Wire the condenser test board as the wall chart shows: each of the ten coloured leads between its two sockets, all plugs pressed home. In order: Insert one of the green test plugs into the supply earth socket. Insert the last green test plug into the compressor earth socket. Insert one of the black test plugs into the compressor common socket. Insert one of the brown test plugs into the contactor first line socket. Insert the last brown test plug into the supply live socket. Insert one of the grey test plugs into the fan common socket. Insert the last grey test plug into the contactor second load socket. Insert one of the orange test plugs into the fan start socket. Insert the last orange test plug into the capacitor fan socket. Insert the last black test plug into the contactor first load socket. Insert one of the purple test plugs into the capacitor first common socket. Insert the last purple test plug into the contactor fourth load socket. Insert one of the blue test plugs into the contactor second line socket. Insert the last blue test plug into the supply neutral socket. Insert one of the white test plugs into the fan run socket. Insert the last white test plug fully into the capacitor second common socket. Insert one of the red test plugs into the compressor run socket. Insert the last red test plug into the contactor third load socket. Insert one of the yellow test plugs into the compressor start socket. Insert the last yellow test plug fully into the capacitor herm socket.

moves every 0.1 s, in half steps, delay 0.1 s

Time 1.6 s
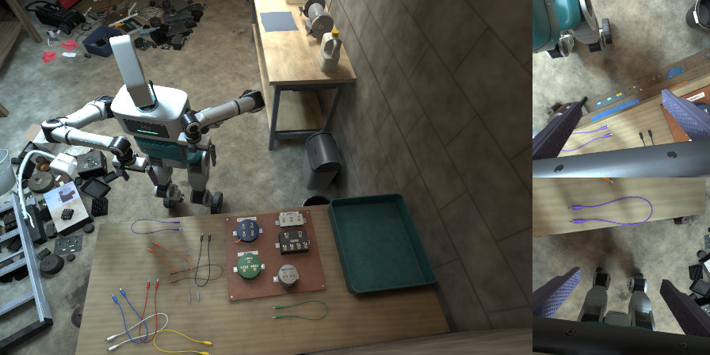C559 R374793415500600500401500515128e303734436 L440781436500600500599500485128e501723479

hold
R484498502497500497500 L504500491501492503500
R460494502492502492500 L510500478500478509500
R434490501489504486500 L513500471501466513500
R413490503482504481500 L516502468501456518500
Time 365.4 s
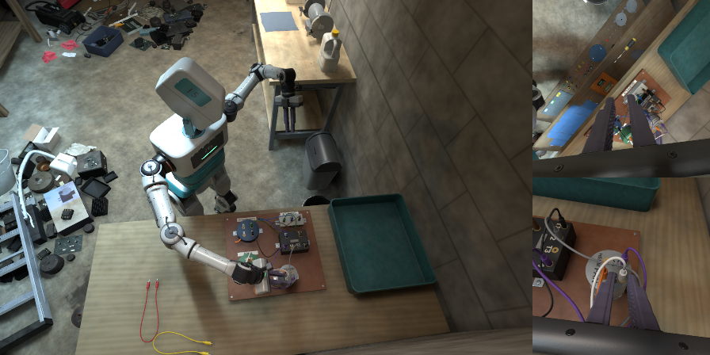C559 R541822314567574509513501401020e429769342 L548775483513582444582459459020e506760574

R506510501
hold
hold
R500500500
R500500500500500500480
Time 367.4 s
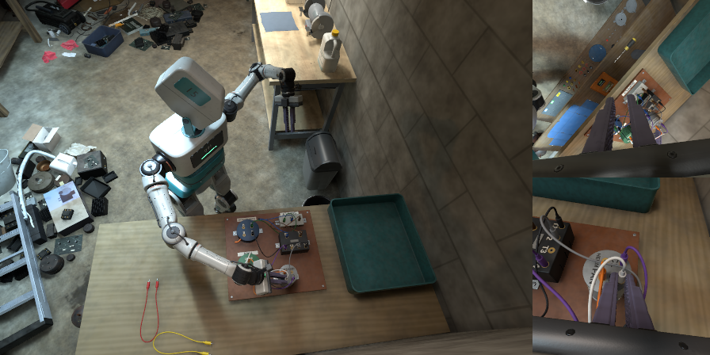C559 R542823314569572509513500401011e430771342 L548775483513582444581459459020e506760575

R492544499
R492548499
R490550498
R490552498
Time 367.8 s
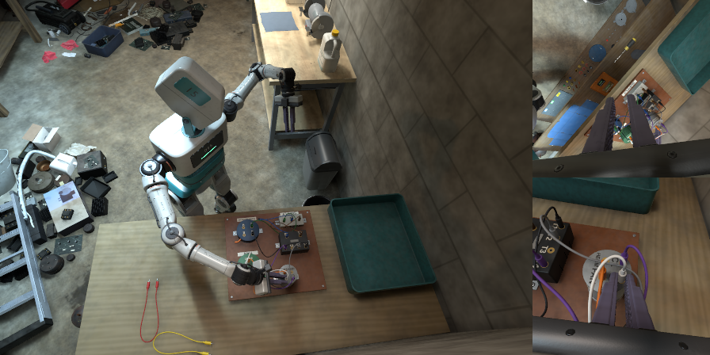C559 R542824314570571509512500401011e429772341 L548775483513582444581459459020e506760575

R490558498
R502506495500500500500
hold
hold
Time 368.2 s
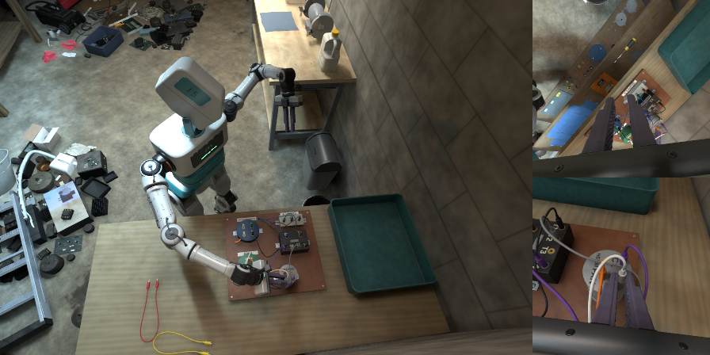C559 R542824314570571510513501401011e428772341 L548775483513582444582459459020e506760574

R502506496
hold
hold
R501502498500500500500
hold
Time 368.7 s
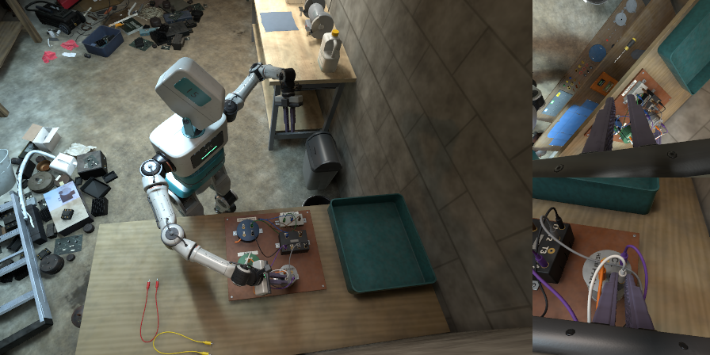C559 R542824314570571510512501401011e428772341 L548775483513582444581459459020e506760574

hold
hold
hold
R500500500500500500500
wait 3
R500500500500500500510
R500500500500500500509
hold
hold
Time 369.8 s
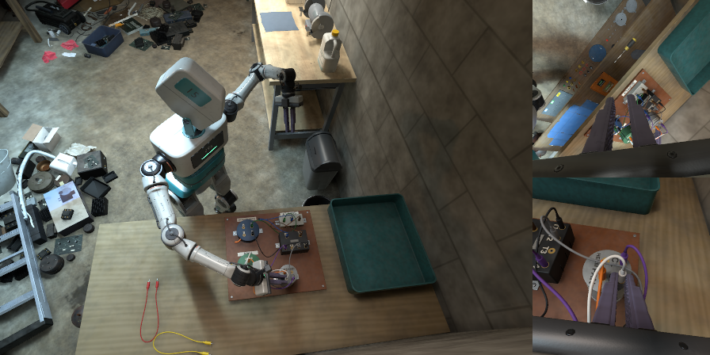C559 R542824314570571510513501401011e428772341 L548775483513582444582459459020e506760574

hold
hold
R494494499
R478480495
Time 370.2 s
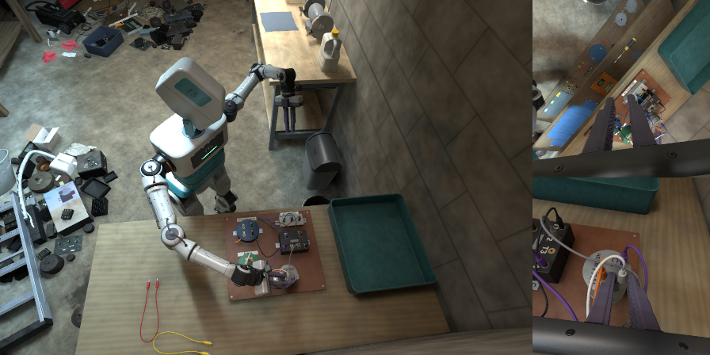C559 R542824314570571510513501401020e428772341 L548775483513582444582459459020e506760574

R458462490
R441442491
R433430492
R435424493504498495500
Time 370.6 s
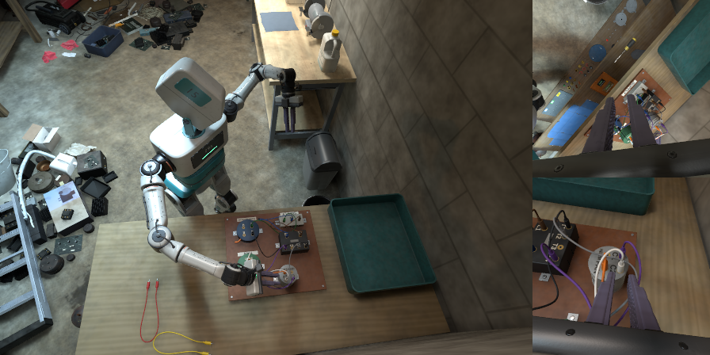C559 R532814312570571509512501401020e418767337 L548775483513582444582459459020e506760574

R443424494508496488500
R460428495514496478500
R470434498518496471500
R470440498516498468500
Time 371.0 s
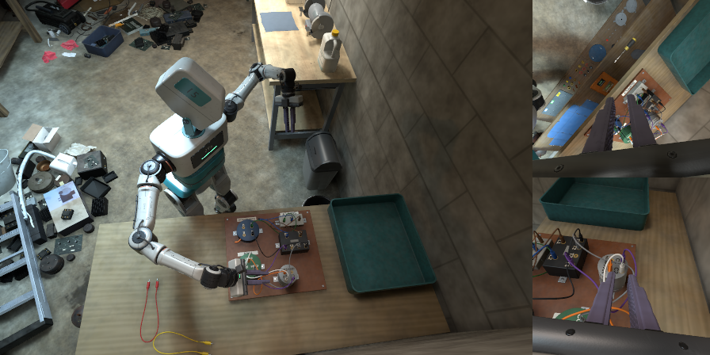C559 R521797311578561516515507401020e403764334 L548775483513582444582459459020e506760574

R461444498515500467500
R449452497510504467500
R439460495508508467500
R430468495508512467500
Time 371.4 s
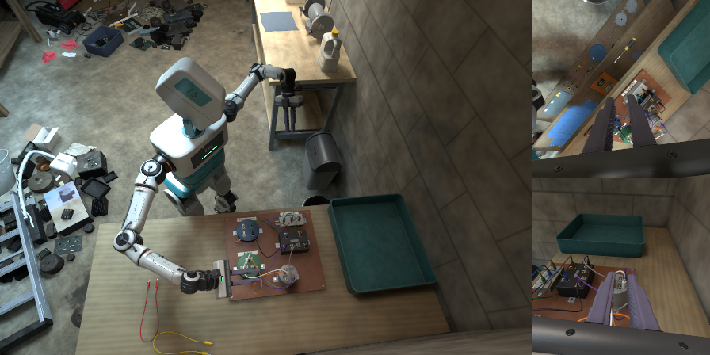C559 R509785310592535518514512402020e382771335 L548775483513582444582459459020e506760574

R421478495505514469500
R412484496500518471500
R408488496499520473500
R408490496498522479500
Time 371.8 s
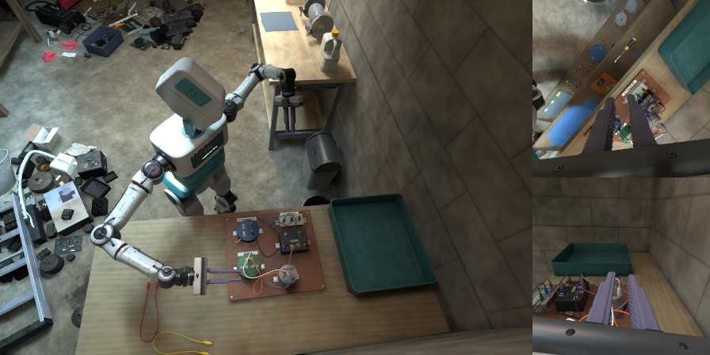C559 R490781309599513504503511401020e358771343 L548775483513582444582459459020e506760574

R413492494495522487500
R424494494494518493500
R441496495497512497500e455480537
R469496497499504497500e478494521
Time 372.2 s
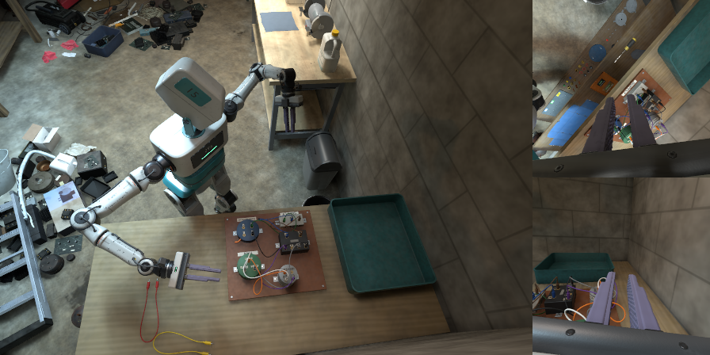C559 R474780308599507490490509401020e345763352 L548775483513582444582459459020e506760574

R492498499
R502502501500500500500
R502500501
hold
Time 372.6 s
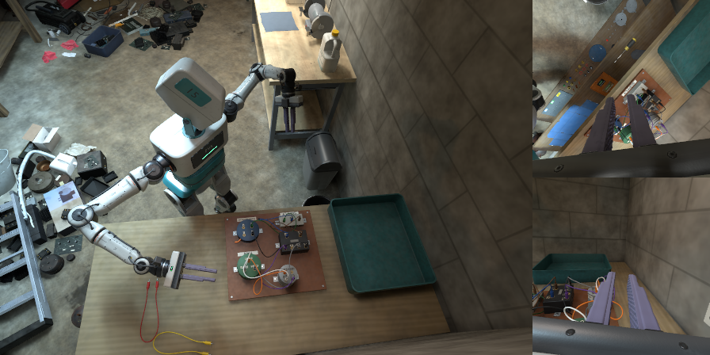C559 R472779307599506489488508401020e342762355 L548775483513582444582459459020e506760574

B500500502
B500500512
B500500528
R504500502 L501500503 B500500545
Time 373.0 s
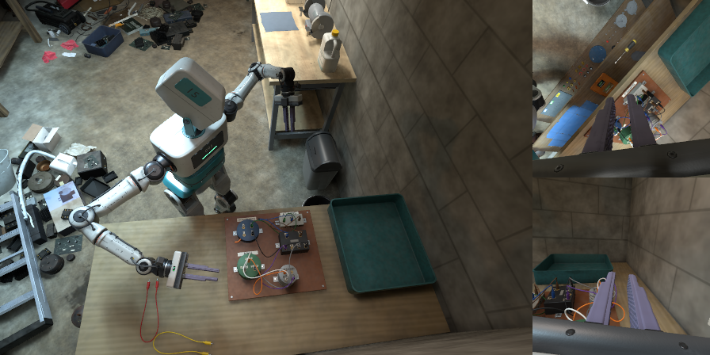C559 R478780309600506493493508401020e347762351 L547775488515582445583459462020e501760578

B500500555
L499500502 B500500558
R500498500 B500500554
B500500544
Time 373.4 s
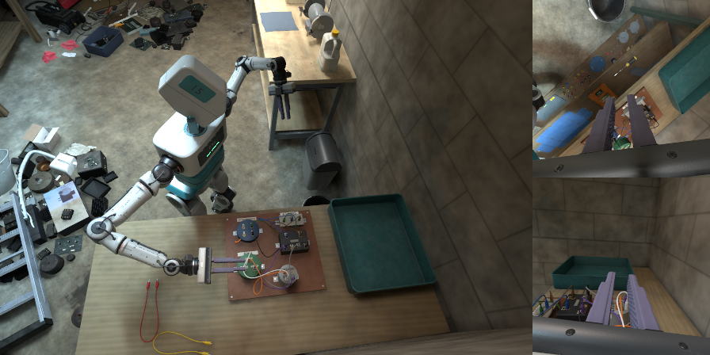C559 R505779322599506510510508401020e368762340 L542775510524582448588459477020e481760590

B500500527
R498502499
R496502498 L502500496
R496500498
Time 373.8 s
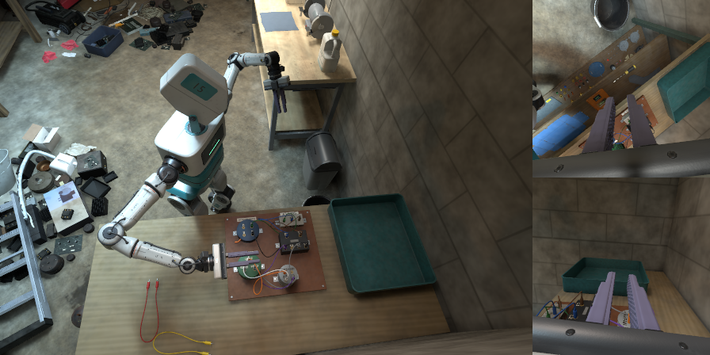C559 R511780326599506515514508401020e374762337 L539775515527582449589459482020e474760593

hold
hold
hold
R496496479502510501497
R494494456504520502500
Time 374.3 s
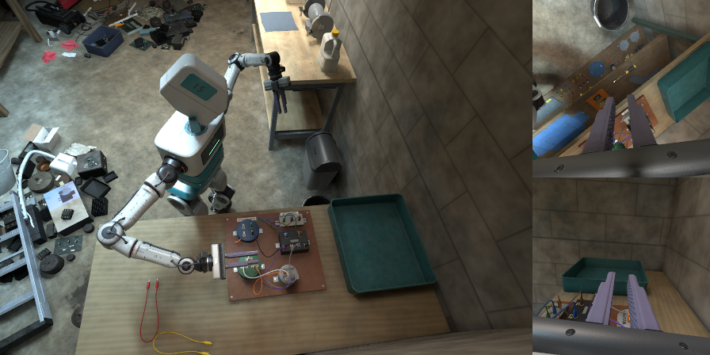C559 R511779325599506514513509401020e373762338 L540775515527582449589459481020e475760592

R487492435503528503500
R480492421504534506500
R472496420506538507500
R467500422505538509500
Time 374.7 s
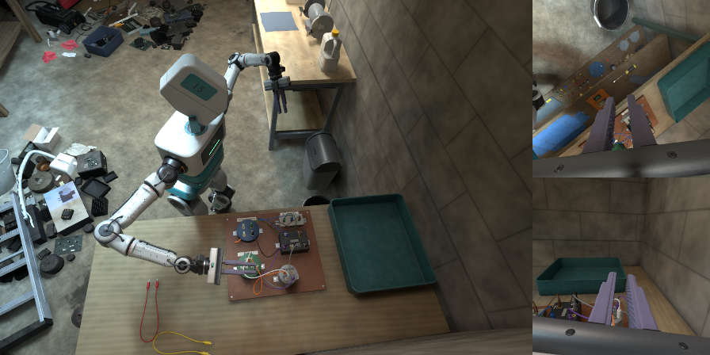C559 R508778312600509495494511401017e371760340 L540775515527582449589459481020e475760592

R462504424507536510500
R456510426507536510500
R450512430508536512500
R446516434509534515500
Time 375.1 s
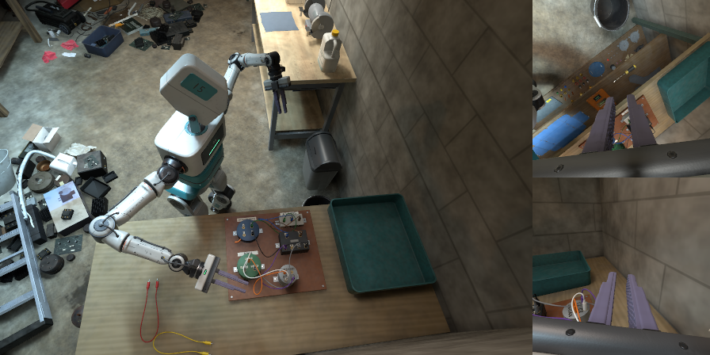C559 R498779293592518465462515409017e366755343 L540775515527582449589459481020e475760592

R441522441509532515500
R437526445511532516500
R434530451512532518500e500450515
R434536457513530521500
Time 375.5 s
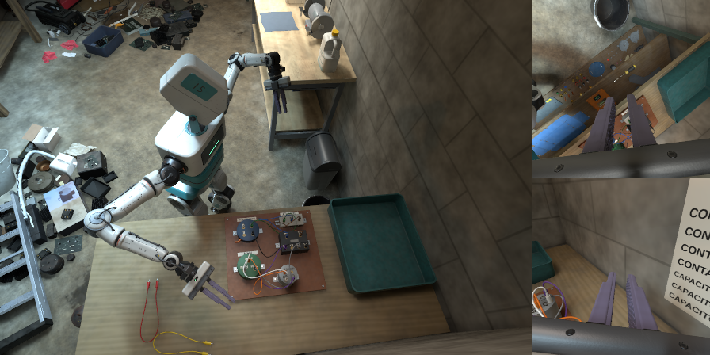C559 R485784280578532445439515422017e365746347 L540775515527582449589459481020e475760592

R430538465514528522500
R428540470514528522500
R427542476516526523500
R427546483518524523500
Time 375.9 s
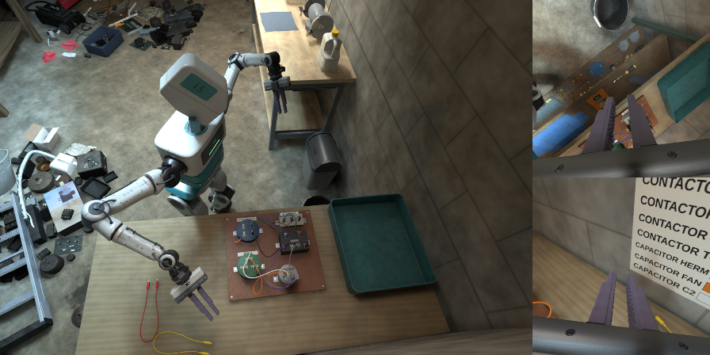C559 R471792273560547435423512437017e366738349 L540775515527582449589459481020e475760592

R427546492520522524500
R428546499523520523500
R432546505523516523500
R434548510524516524500
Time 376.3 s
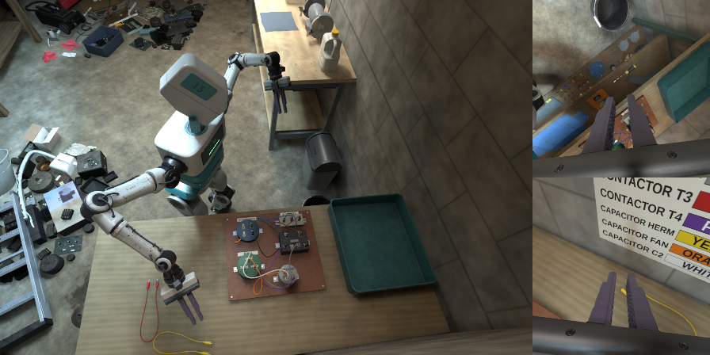C559 R455802271539566436412505453017e372726352 L540775515527582449589459481020e475760592

R437546518527514523500
R441544524529512524500
R445542530530510522500
R450542534530508520500
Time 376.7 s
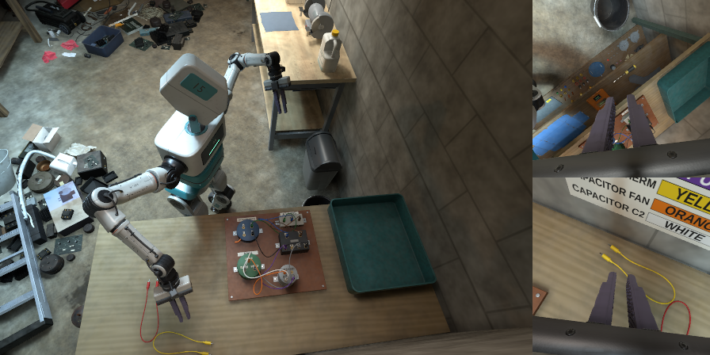C559 R440812274519583447407497462017e376722353 L540775515527582449589459481020e475760592

R453538536531506518500
R458534540534504517500
R462530542535504515500
R465528544536504514500
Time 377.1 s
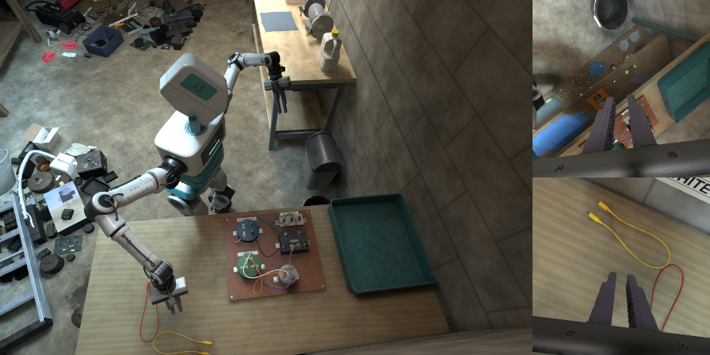C559 R429821284503596472407493465017e377727349 L540775515527582449589459481020e475760592

R469524545536504512500
R472522544535502509500
R474520543536502507500
R475518541536502507500
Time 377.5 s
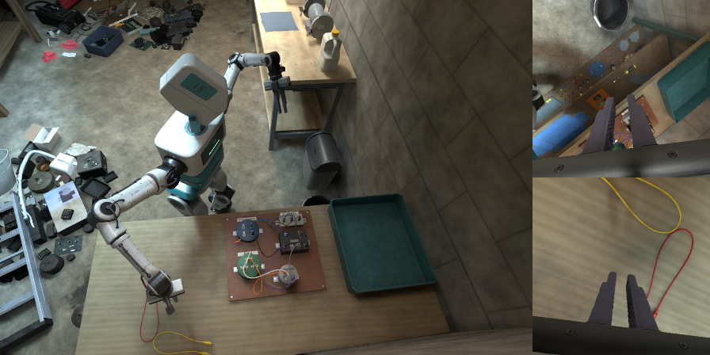C559 R423826292495600495406494465017e377731346 L540775515527582449589459481020e475760592

R475516537537504506500
R475516532538506504500
R473518527536508503500
R466520522536510503500
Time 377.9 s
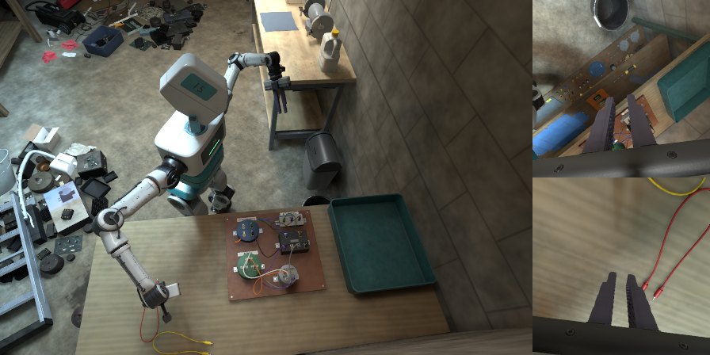C559 R417830301492597524406500467017e379739340 L540775515527582449589459481020e475760592

R451526511535516505500
R434530501532520506500
R418532492525524507500
R410528486517524510500
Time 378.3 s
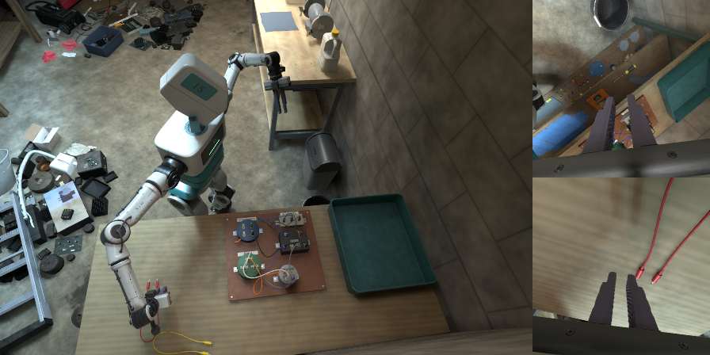C559 R406835303494586550402506479017e382753335 L540775515527582449589459481020e475760592

R416520487510518511500
R432514490505514509500
R462506492
hold
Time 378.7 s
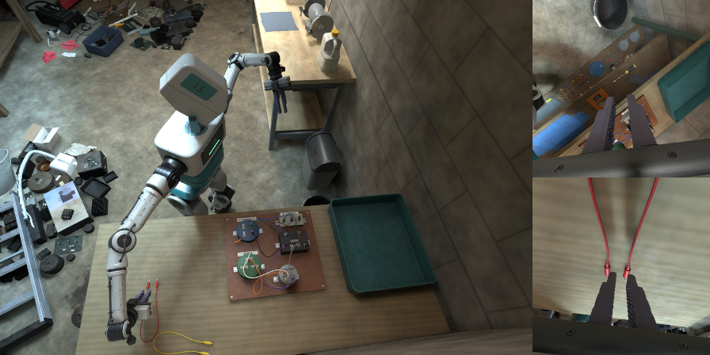C559 R389840301499581559400501496017e383766333 L540775515527582449589459481020e475760592

hold
hold
hold
R500500500
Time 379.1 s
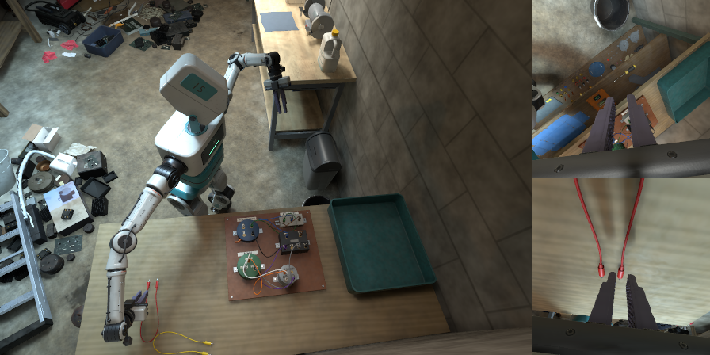C559 R387840300498581559400500496017e384767333 L540775515527582449589459481020e475760592

R499504506502500501505
R500512520504500502500
R499522532508500501500
R497530540513500501500
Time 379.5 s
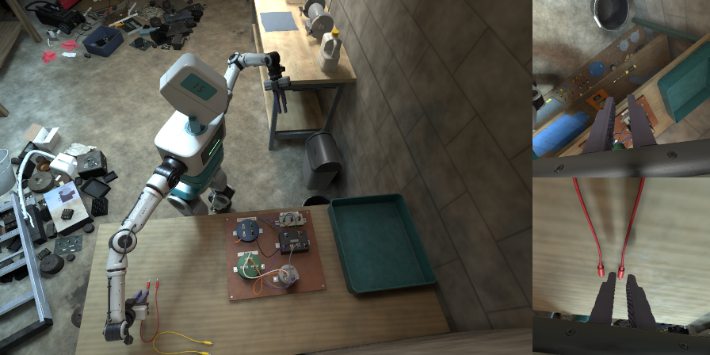C559 R387842303497579561400499496017e383764333 L540775515527582449589459481020e475760592

R500534535513498499500
R499530522
R500524511504500502500
R500516504502500501500
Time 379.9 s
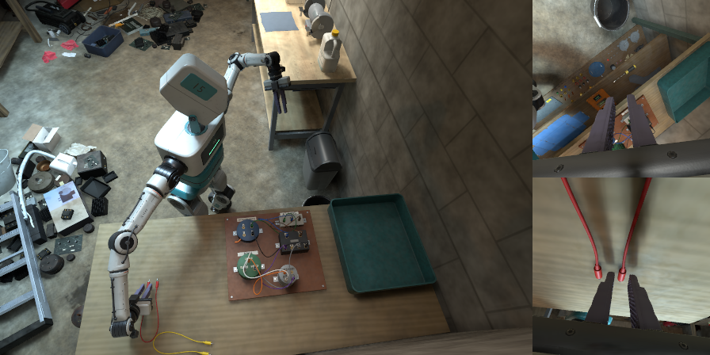C559 R387849310496575566400500495022e383769333 L540775515527582449589459481020e475760592

R502510501
hold
hold
R500502500500500500478
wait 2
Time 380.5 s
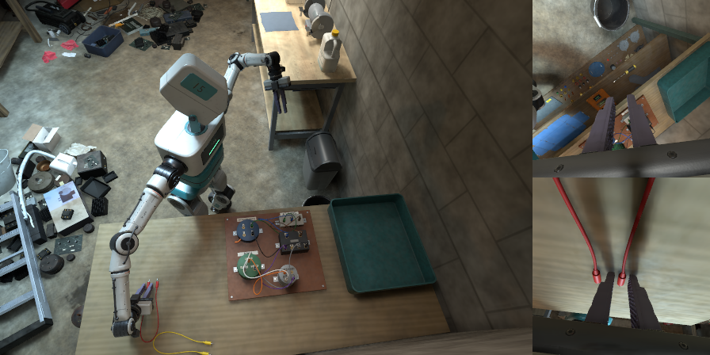C559 R387850310497574567400500495022e383770333 L540775515527582449589459481020e475760592

hold
hold
hold
R500488500498500499500
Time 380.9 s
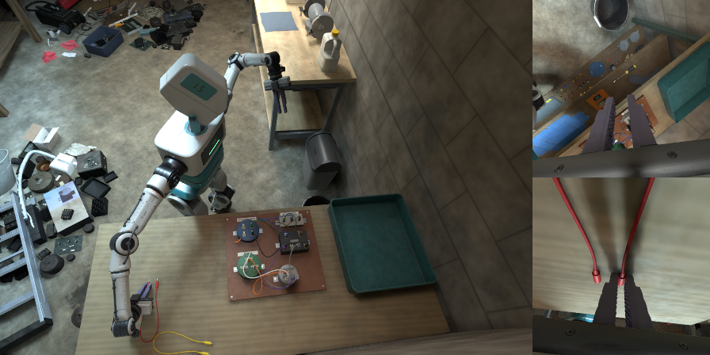C559 R387850310496574567400500495011e383770333 L540775515527582449589459481020e475760592

R500462500497496497500
R504430500495488491500
R509408504492476483500
R517400510489468475500
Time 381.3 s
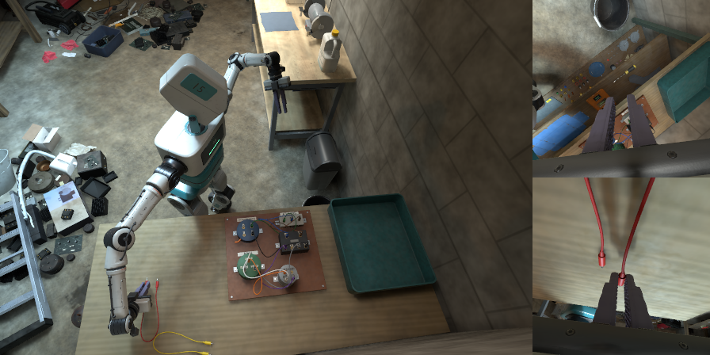C559 R388837310495577563401506484011e383752335 L540775515527582449589459481020e475760592

R529402519488464473500e491386540
R545416531489464471500e488402547
R563434541490464469500
R576454549488462468500
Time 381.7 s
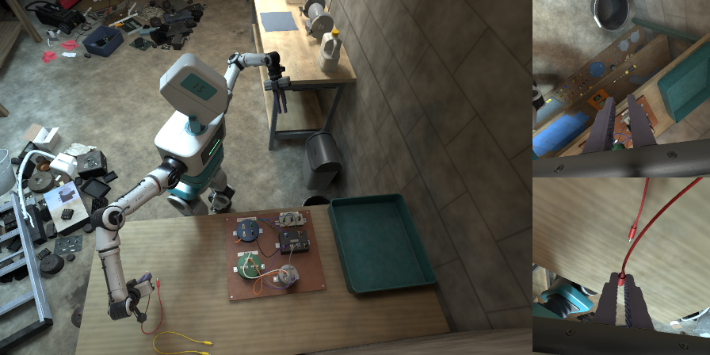C559 R398818317496584554413524456011e379730345 L540775515527582449589459481020e475760592

R586474554488462468500
R590488558489462466500e458492531
R593494557488462464500e456508524
R595496558488462464500
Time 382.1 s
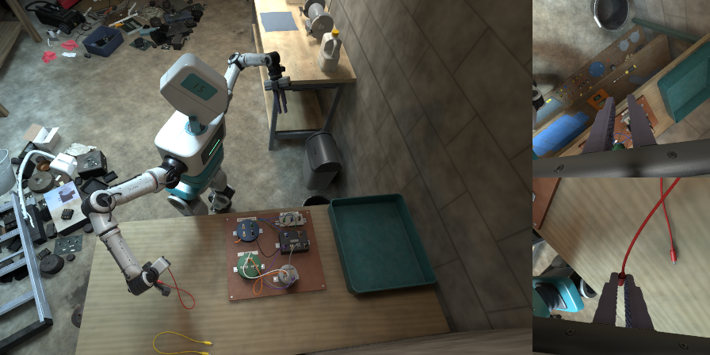C559 R417814330503589545438537430011e371725354 L540775515527582449589459481020e475760592

R594498559488462464500
R597500558487462461500
R597500558487464461500
R597500558487464461500e486526492
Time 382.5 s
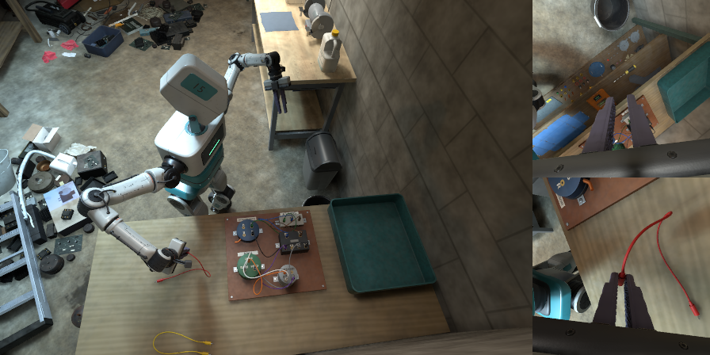C559 R435814342514591538468541414011e367728355 L540775515527582449589459481020e476760592

R597500558487462459500e494530484
R598502559486462457500e499538478
R600502560486464457500e504542471
R598502559488464458500e512548464
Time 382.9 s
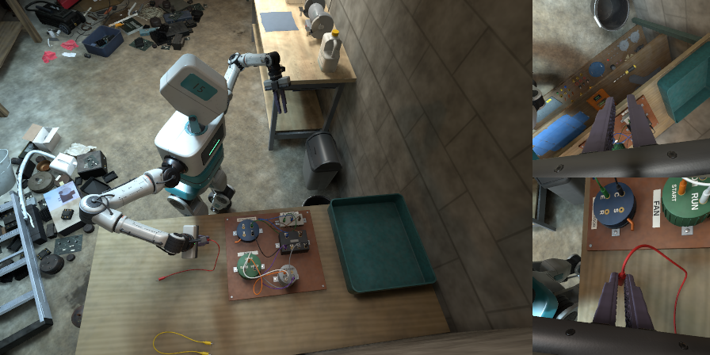C559 R459815357533588535511534406011e366736350 L540775515527582449589459481020e475760592

R598504559489464456500e521554459
R598510559489466456500
R597516558489466456500
R592528554489468456500
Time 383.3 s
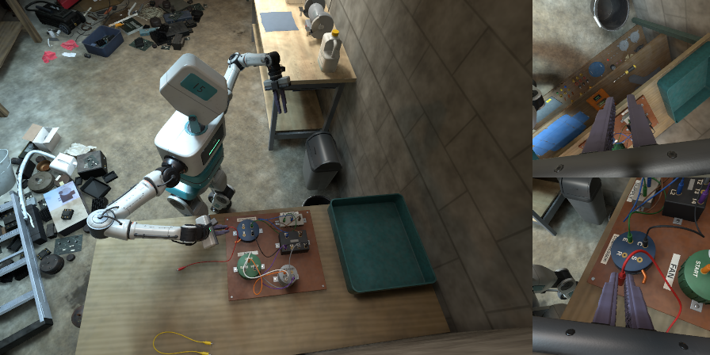C559 R480817371549577540545517412011e373750340 L540775515527582449589459481020e475760592

R582540547491474461500
R559548535493480471500
R533550519497490483500
R515544507500496491500
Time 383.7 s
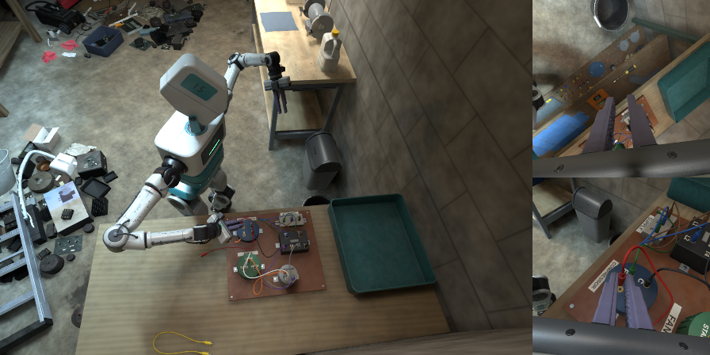C559 R492825379558568545560502420011e380761335 L540775515527582449589459481020e475760592

R504530500
R501518498
hold
hold
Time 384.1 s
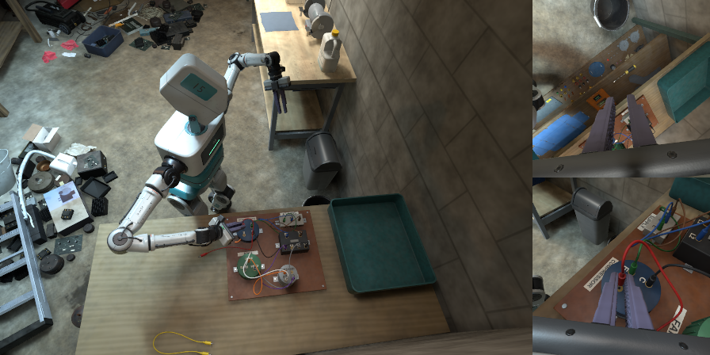C559 R493831379559566545561500420011e382765334 L540775515527582449589459481020e475760592

hold
R500502500
R500504500
R500506500
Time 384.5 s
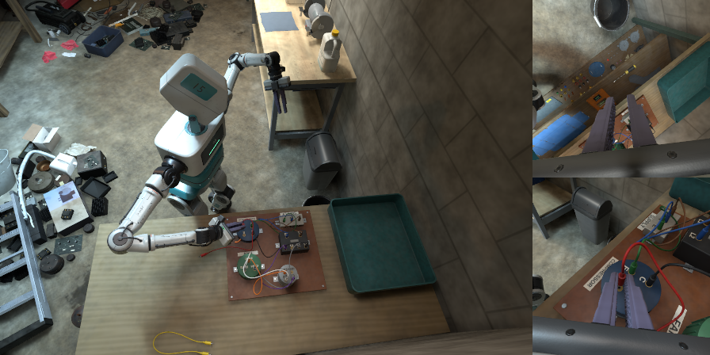C559 R493831379559566545561500420011e382765334 L540775515527582449589459481020e475760592

R500508500
R500510500
R498510499
R498510499
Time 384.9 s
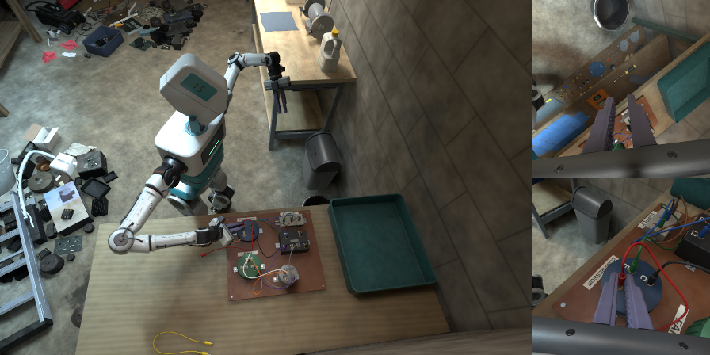C559 R493833379559566545561500420011e383766334 L540775515527582449589459481020e475760592

R500510500
R498514499
R498516499
R498516499
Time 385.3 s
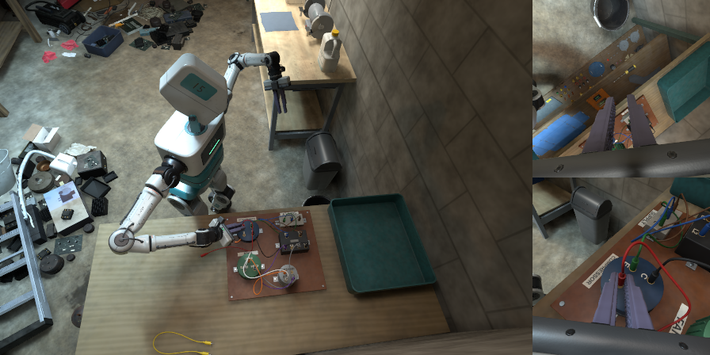C559 R493835379560566545560500420011e383766333 L540775515527582449589459481020e475760592

R496518498
R497520497
R495524496
R495524496
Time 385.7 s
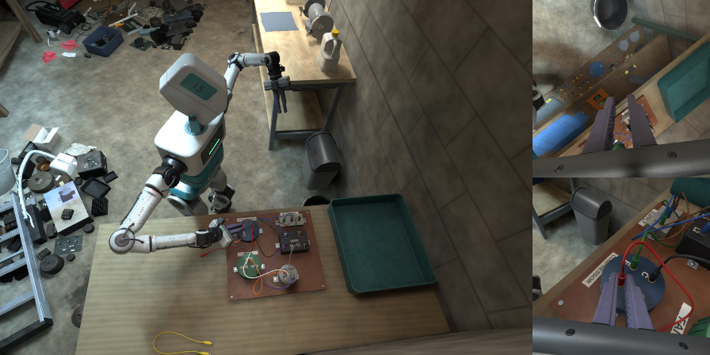C559 R493836379560565546561500420011e383766333 L540775515527582449589459481020e475760592

R494526495
R494530495
R492536494
R501502498500500500500
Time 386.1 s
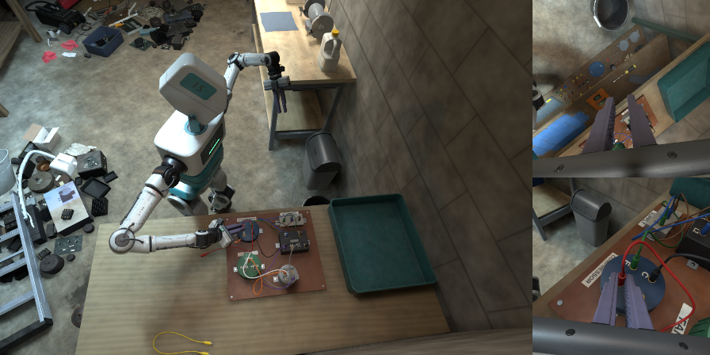C559 R493836379562564546561499420011e383767333 L539775515527582449589459481020e475760592

hold
hold
hold
hold
